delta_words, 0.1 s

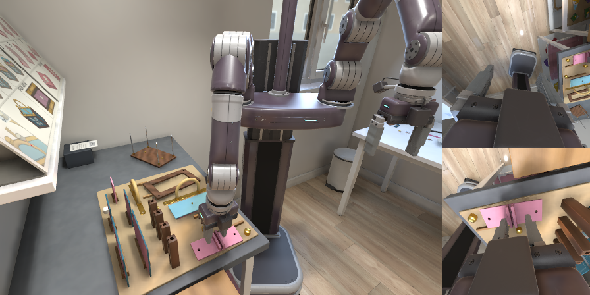R -10 517 476, -8 99 14, -87 0 -49, 38. L 417 254 501, 0 100 0, -100 0 -1, 94. Base. Camera 578, 1 45 89, 100 -1 0

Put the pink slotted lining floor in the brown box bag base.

R right 10 away 2 tipaway 1 cw 1 tipleft 1 L right 0 tipaway 0 B500500500
